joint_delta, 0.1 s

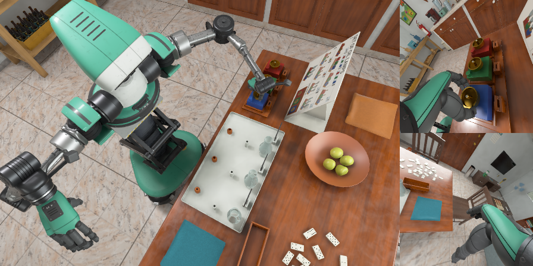R joints 106 82 -40 110 -99 115 -142, 397 -418 435, -1 0 -100, 94 -34 0, 96, tips 15 -12 123, 21 106 124, 4 106 125, -13 107 122, -28 104 102. L joints 104 67 -102 95 77 -115 159, 447 441 93, 0 1 -100, 68 -73 -1, 51, tips 15 -14 125, 24 -79 125, 7 -79 125, -10 -41 66, -21 -39 60. Torso joints 183. Base. Camera 755 -260 1092, -36 31 -88, 78 62 -10

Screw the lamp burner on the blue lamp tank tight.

Rt500500500i500500500r500500500 L501504499509492503489483t500497500i500504500m500503500r500500499l500500500 B500500500
